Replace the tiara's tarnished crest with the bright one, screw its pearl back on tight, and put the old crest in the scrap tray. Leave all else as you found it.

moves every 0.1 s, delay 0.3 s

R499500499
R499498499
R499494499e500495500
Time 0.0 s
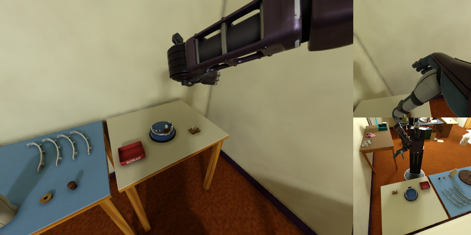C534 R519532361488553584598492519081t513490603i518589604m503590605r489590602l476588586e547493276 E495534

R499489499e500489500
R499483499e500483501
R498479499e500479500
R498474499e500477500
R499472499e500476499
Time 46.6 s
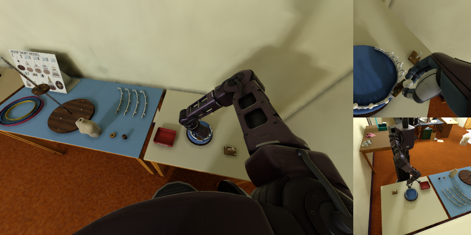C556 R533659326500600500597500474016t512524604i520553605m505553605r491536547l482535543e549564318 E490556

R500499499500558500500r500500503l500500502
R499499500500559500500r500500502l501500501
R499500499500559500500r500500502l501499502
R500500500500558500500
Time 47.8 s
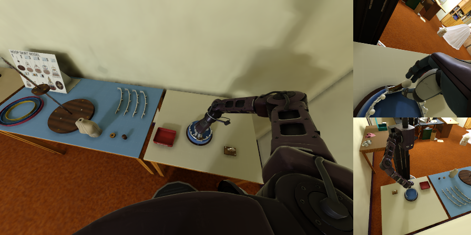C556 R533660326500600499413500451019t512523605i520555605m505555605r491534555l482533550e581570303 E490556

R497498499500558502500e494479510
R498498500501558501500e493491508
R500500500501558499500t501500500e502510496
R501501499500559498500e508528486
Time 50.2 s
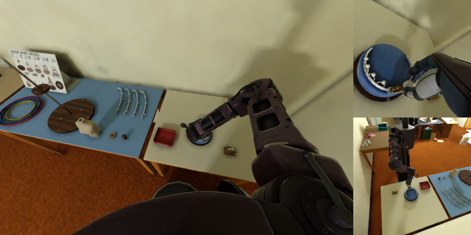C556 R533660326500600500575501566015t512526605i520553606m505553606r491534555l482533550e562568314 E490556

Rt501514496i499496498m500496497r500500498l501500498
Rt502517494i499494497m499493496
R499500499500494500500r500500498e499497501
R500500499500481500500t501515495r500500498l501500498
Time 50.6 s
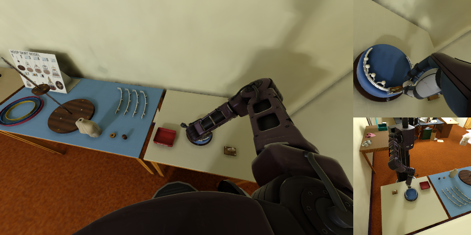C556 R533660326500600500575501566010t512527605i520548606m505550606r491534555l482533550e562568314 E490556

R500500499500468500500i498493497r500500498e522500491
R500499500501459500500r500500498l500500498e540506481
R500499500501455500500e547508474
R500499500501452500500r500500498l500500498e548506470
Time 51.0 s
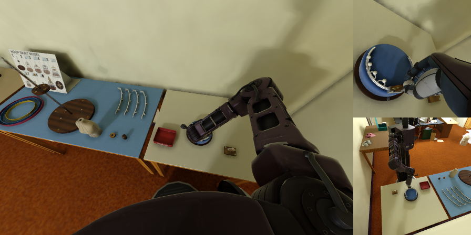C556 R533660326499600499568501573007t513530605i521549605m504550605r492534553l482533548e562567314 E490556

R500500500500451500500e546502468
R500499501501452500500e541500468
R500499501501452500500m501494498r500501498l500501499e532496473
R499499501501452500500
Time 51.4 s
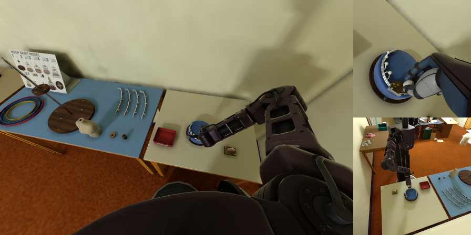C556 R533660326500600499517501599007t513529605i520548605m504549605r492534551l482533546e578569306 E490556

R499499501500451500500
R499499502500452501500
R498499502500452501500t500515495r500501499l500501499
R498499501500452500500
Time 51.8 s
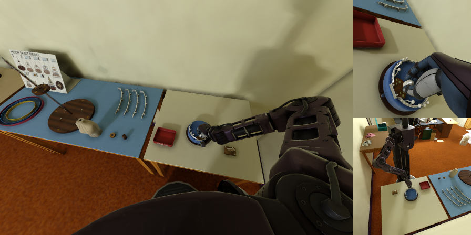C556 R533660326501600500455500589007t513529605i520548605m505549605r492535549l482534544e590568297 E490556

R498499501500451500500
R498500501500451500500e485501513
R498499501500454500500e487509509
R498499501500458500500e489514506
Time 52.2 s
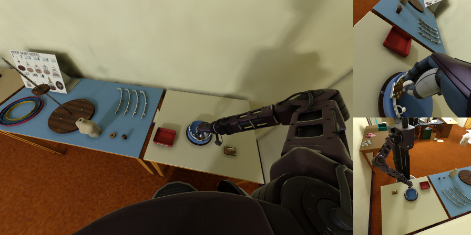C556 R533660326500600500410500544007t513529605i520548605m506549605r492536548l482535543e589562299 E490556

R498500501499464500500
R498500501499472499500e488511506
R498499501500480499500
R498499500500490500500
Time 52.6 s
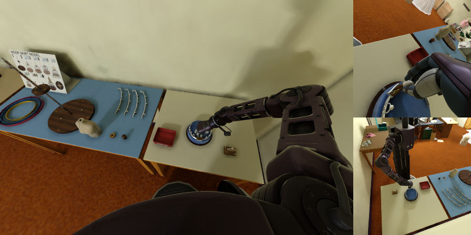C556 R533660326500600501401500484007t513529605i520548605m506549605r492536548l482535543e584564302 E490556

hold
hold
hold
R498498500t499515494i499494498
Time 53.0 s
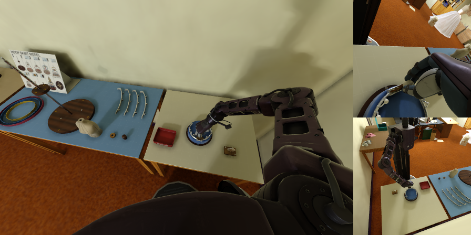C556 R533660326500600500410500457007t513529605i520548605m506549605r492536548l482535543e580567304 E490556

R498497500
R498495500
R498493500e505499497
R498493500e505499497
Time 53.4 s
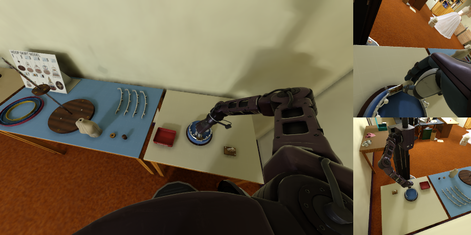C556 R533660326500600500410500456007t513529605i520548605m506549605r492536548l482535543e580567304 E490556

R499494499e504499498
R499495499
hold
Rt502513496m499491496
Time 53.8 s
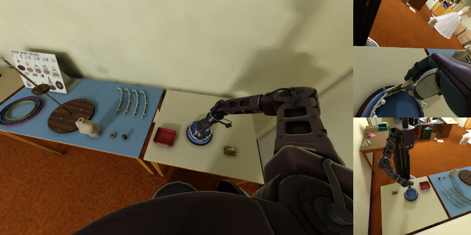C556 R533658326500600500410500456007t511530604i520548605m506550606r492536548l482535543e582566304 E490556

hold
hold
R500499500500507500500
R500499500500517500500
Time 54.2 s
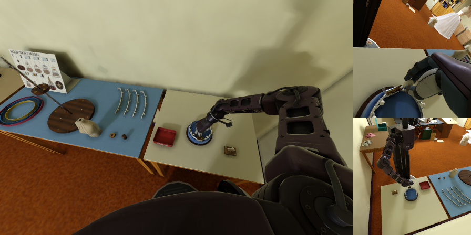C556 R533656326500600500410500456007t511530604i520548605m506551606r492536548l482535543e582565303 E490556

R500499499500531500500
R499500498501542500500
R499500498501549500500t503514495
R498499499500549500500
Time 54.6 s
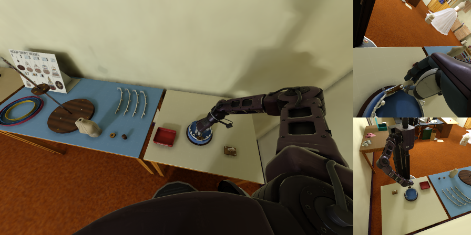C556 R533656326500600500406500465007t511530604i520548605m505550606r492536548l482535543e584565302 E490556

R498498500500545501500
R498499501501540501500e497490504
R500500500501536500500e502500498
R501500499500529499500
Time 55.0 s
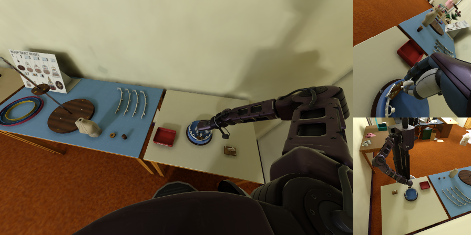C556 R533656326500600500403500524007t512530604i520548605m505550606r492536548l482535543e589560299 E490556

R501500497500522499500e505508494
R498499493500514500500
R496498485500511500500e509511489
R493497474501513500500e512515485
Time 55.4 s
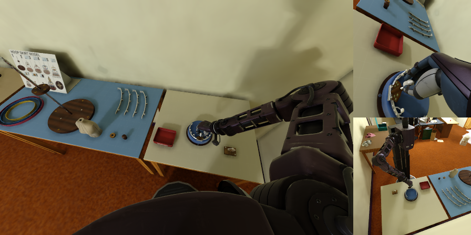C556 R533656326500600500426500567007t512530604i520548605m505550606r492536548l482535543e588559300 E490556

R493497466501517500500e514520481
R493497464500519500500e511525480
R494501467500520500500e506529482
R495509472500520500500e499532487
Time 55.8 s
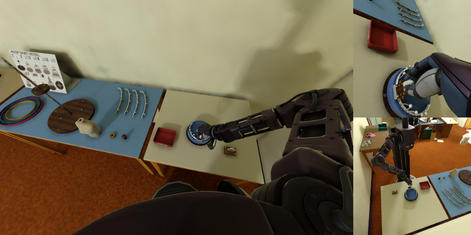C556 R532656321500600500440500580007t512530604i520548605m505550606r492536548l482535543e591562296 E490556

R495518479500520500500
R496526488500520500500
R498532494500520500500
R499538497500521500500
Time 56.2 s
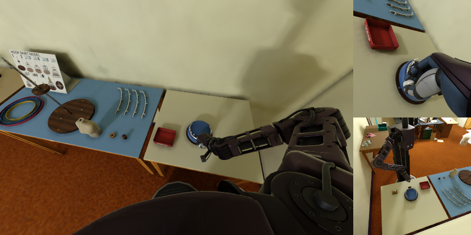C556 R530656309500600500460500592007t512530604i520548605m505550606r492536548l482535543e594573290 E490556

R499539499500520500500e476531501
R499538500500519499500
R499533500500516499500
R499525499500511500500
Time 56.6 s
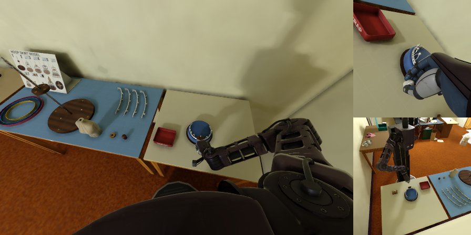C556 R529668305500600500489500599007t512530604i520548605m505550606r492536548l482535543e587586289 E490556

R499516499500506500500
R499511500
R499508500
hold
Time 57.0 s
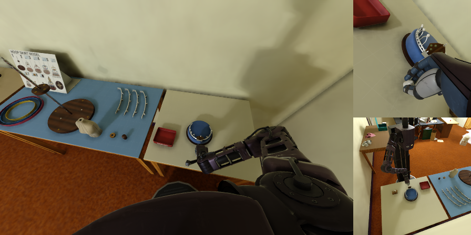C556 R529680304500600500510500600007t512530604i520548605m505550606r492536548l482535543e579596289 E490556

R500501500
hold
hold
Rt501511496i498495498m500493496
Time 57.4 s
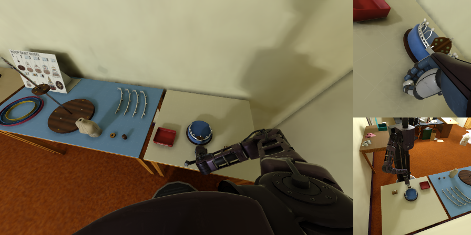C556 R529685305500600500513500599007t512530604i520548605m505550605r492536548l482535543e578598288 E490556

Rt501505499i499498500m500497499
Rt500499500i500501500m500501500
Rt500498500i501503500m500503501
Rt500496499i500505499m500505500
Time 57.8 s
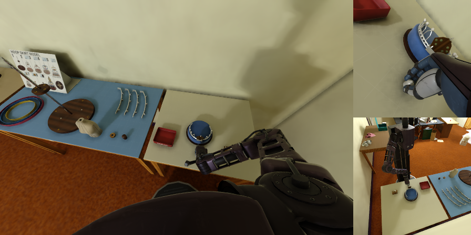C556 R529685305500600500513500599007t512530604i520548605m505550605r492536548l482535543e578598288 E490556

Rt500491500i500510500m500510500r500500501l500500502
Rm500508500r500497503l500499503
Rt500494500m500504500r500498505l500498505
Rt500498500i499501500r500499503
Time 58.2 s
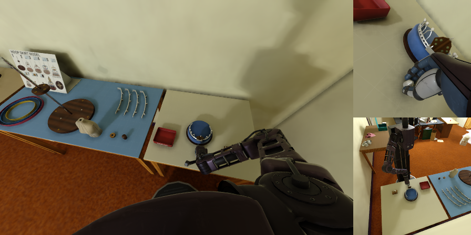C556 R529685305500600500513500599011t513527605i521550605m505552606r492536548l482535543e578598288 E490556

Rr500500502l500500503
Rr500500502l501500501
R499496500l501500501
R499490500r500500502l501500501
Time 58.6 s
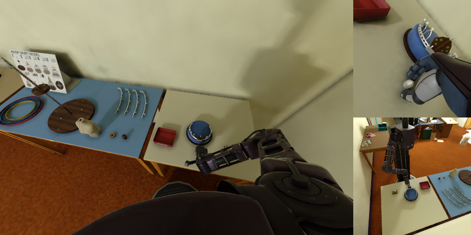C556 R529685305500600500513500599028t513519604i521559605m505560606r492533551l482533547e578598288 E490556

R499479500501500501500r500500502l500500501e509489503
R500470499502501503500l500500501e515483502
R500458499503501508500e523477498
R501450499503501512500e531472492
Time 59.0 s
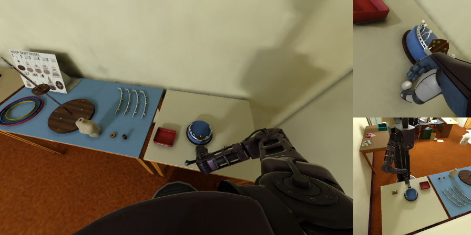C556 R529682305500600500513500599028t513519605i520559605m505559605r492534554l482533549e578597288 E490556

R504446503505501516500e536467487
R507450508506502518500e536465483
R512465521506502518500
R518484534506502518500
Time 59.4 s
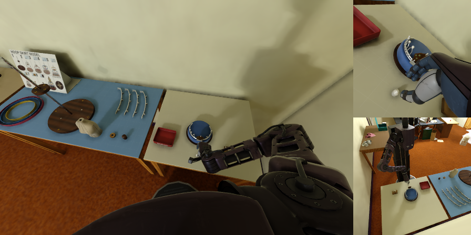C556 R529669305491600503514498599027t513519605i520559605m505559605r492534555l482533550e586589288 E490556

R521502543505501517500
R519515543504501515500
R508523533503501510500
R495527518
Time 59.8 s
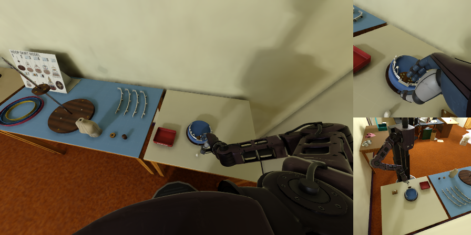C556 R534654314466593512518494598027t513519605i520559605m505559605r492534555l482533550e598577281 E490556

R489523507
R490517503e488512508
R494509501
hold
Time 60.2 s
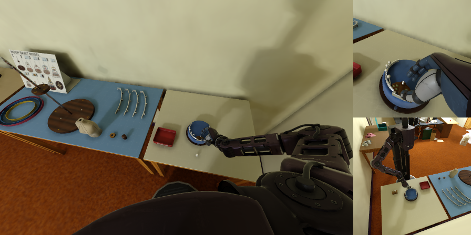C556 R536663325455588515519493598027t513519605i520559605m505559605r492534555l482533550e597579281 E490556

hold
hold
Rt500504500i500497500m500496500
Rt500505500i500495500m500495500
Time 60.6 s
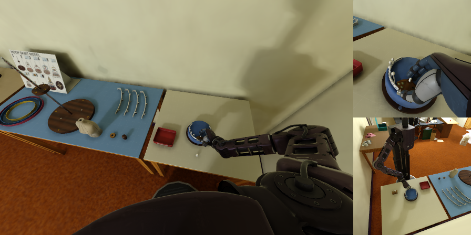C556 R534667326455588516520493598027t513519605i520559605m505559605r492534555l482533550e594583283 E490556

Rt500505500m500495500
Rt500505500i500495500m500494500
Rt500504500i500495500m500494500
Rt500504500i500495500m500494500
Rt500505500i500495500m500494500
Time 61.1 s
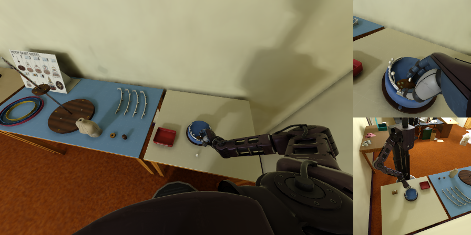C556 R534667326455588516520493598018t513524605i520554605m505554605r492534555l482533550e594583283 E490556

Rt500505500i500495500m500494500
Rt500500499i500495500m500494500
Rt500499499i500494500m500499499
Rt500506498i500498499m500497498
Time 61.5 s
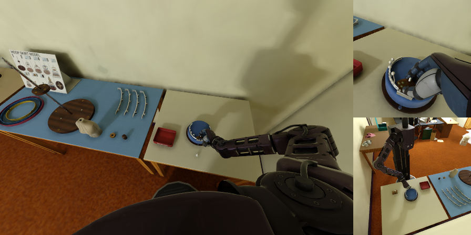C556 R534667326455588516520493598009t513527605i520549605m505548606r492534555l482533550e594583283 E490556

Rt501514497i499498498m500496497r500500499l500500499
Rt501517496i499497498m500495498r500500497l500500498
R499497499t501512497i499497498l501500498
R500493500i499496498l501500498
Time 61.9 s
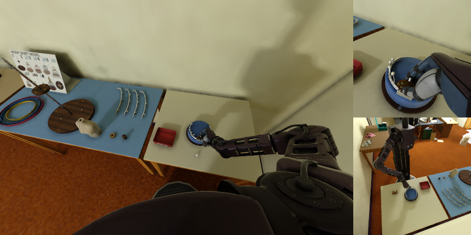C556 R534667326455588516520493598006t513527604i520545606m505545605r492534555l482533550e594583283 E490556

R499488501i499495498m499493497r500500498l501500498
R499483501r500500498
R499477500
R499472500t501512496r500500498l500500498
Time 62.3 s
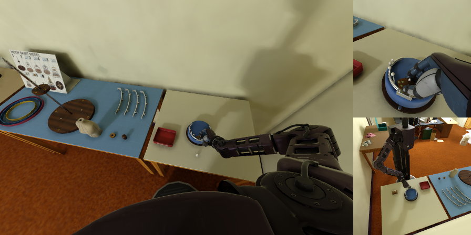C556 R534665326455588515520493598004t513530605i520547605m506546606r492533552l483533548e595582283 E490556

R496468500500499499500t501513496i498494498r500500498
R492465501500498498500r500500498l500500498e507481501
R476474504500497498500m500493496r500501498e495491514
R457488507500497497500i499493497l500501499
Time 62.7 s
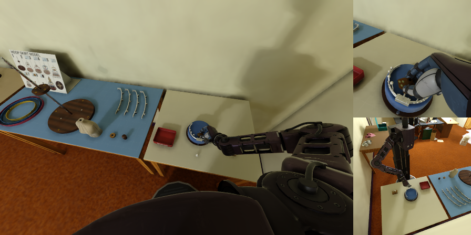C556 R534658326455588516520493598004t513530605i520547605m505545606r492533551l483533546e598578282 E490556

R443498510499496496500t501513495l500501499
R439501511499496496500r499501499
R440501510499496496500t501514495l500501499e453517535
R440501509500497496500r499501499e450514533
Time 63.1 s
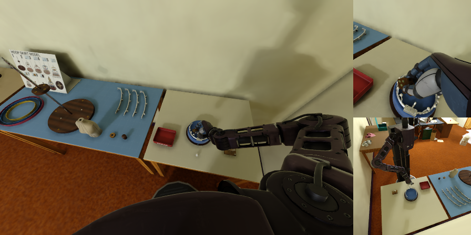C556 R523647328458590514516492598004t513530605i520546605m506546606r492534548l482534544e596574287 E490556

R441503510500496496500r500501500e446513530
R441508509500496495500e445513525
R447520509500496495500e447516517
R457532507500496495500e451520508
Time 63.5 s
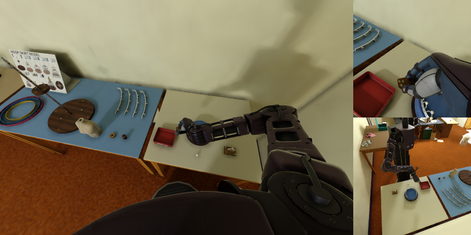C556 R503648331462592511511493599004t513530605i520546605m506546606r491535547l482535543e578581300 E490556

R472541503500496496500e463521500
R485541501500496496500
R495533500
R499523499
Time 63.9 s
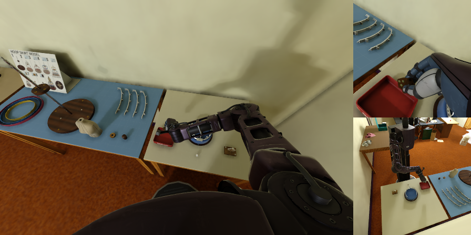C556 R482657335468594508504493600004t513530605i520546605m506546606r492535547l482535543e558587307 E490556

R500511499500499499500
hold
hold
hold
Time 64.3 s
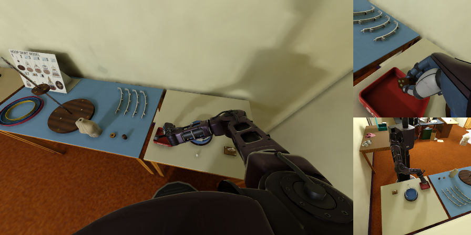C556 R480669335470595507501493600004t513530605i520546605m506546606r492535547l482535543e550594305 E490556

hold
hold
R500500499
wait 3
R501503499501500502500
R502507499502500503500t502512496i499495498r500501499
R504514498503500506500
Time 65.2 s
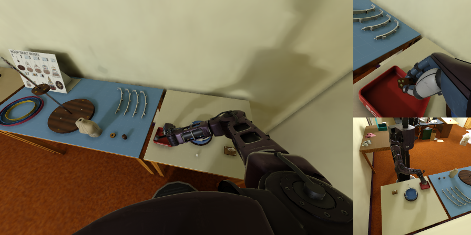C556 R480670335471595507501493600004t513530605i520546605m506546606r492535547l482535543e550594305 E490556

R504518498503500507500t502511496
R504518498503500506500t501511497m499494497
R502514498502500504500e499509492
R500510498t500510497e497505496
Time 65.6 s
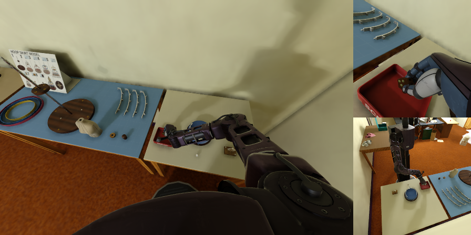C556 R481673335466594509501490600004t514530605i520547605m506545606r492536547l482535543e551597303 E490556

R499508499i499495499
hold
hold
R500500499
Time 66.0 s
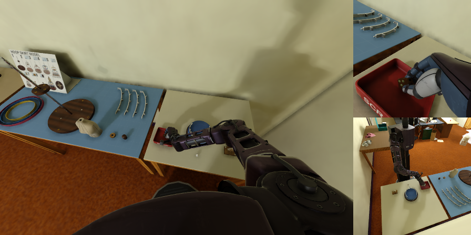C556 R482679335462592511501488599004t514529605i520547605m506545606r492536547l482535543e551601299 E490556

hold
hold
Rt500505499i499498499m499497499
R499500500t501500500i500501500m500499500
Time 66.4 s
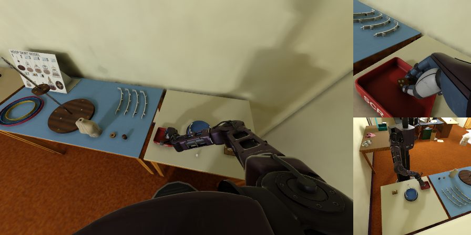C556 R482680335461592511501488599004t514529605i521547606m506545606r492536547l482535543e551602299 E490556

Rt500498500i500502500m500502500
Rt500496500i500504500m501505500
Rt499490499i500511499m500513499r500500501l500500501
Rt499490499i500512499m500513499r500497503l501498502
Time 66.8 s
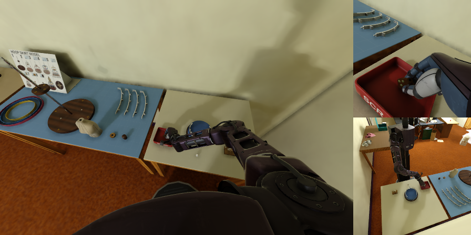C556 R482680335462592511501488599006t514528605i521548606m506546606r492536547l482535543e551602299 E490556

Rt499494500i500508500r500499504l500498504
Rm500504500r500497504l500499503
Rr500500506l500500502
Rt500501500l500501503
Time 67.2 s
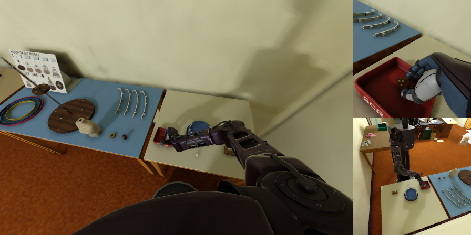C556 R482680335461592511501488599026t513520604i521558605m506558605r492535548l482534544e551602299 E490556

R499497499m499499500
R500492499l500500502
R501483499
R501473499l501499501
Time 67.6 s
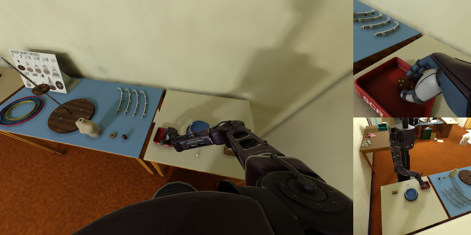C556 R482680335462592511501488599028t513519605i521559606m506560605r492534555l482534548e551602299 E490556

R500463499501501500500e513482511
R499455498503502500500e512480512
R507455494505504499500e517482508
R522463488506505499500e527487499
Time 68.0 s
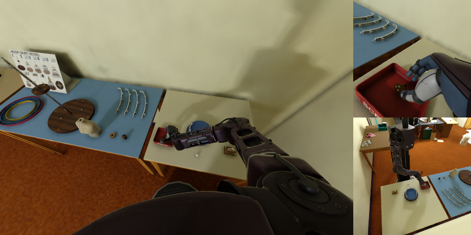C556 R482672335462592512502488599027t513519605i521559606m505559605r492534555l482533549e554599300 E490556

R537475481506505499500e535492490
R548488477506505499500e540495483
R553496474506505499500
R554500474506505499500e546502466
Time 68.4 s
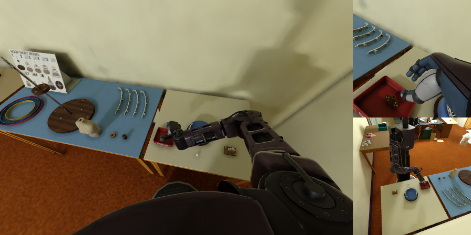C556 R488656332463591520507482598027t513519605i521559606m505559605r492534555l482533550e562592303 E490556

R553500475506504499500e547504456
R554500476506504499500e546501452
R555500478506504498500e542492457
R555501481505505498500e535484467
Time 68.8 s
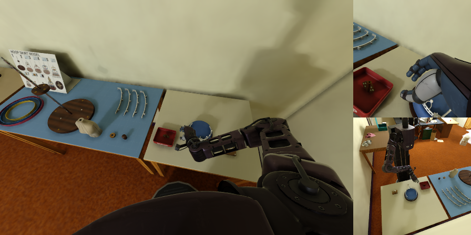C556 R508654323466589529513474596027t513519605i520559606m505559605r492534555l482533550e577591295 E490556

R556501485501504497500e532475474
R556501488496503494500e530468479
R556499492492502492500e527464480
R557500494491502491500e524462481
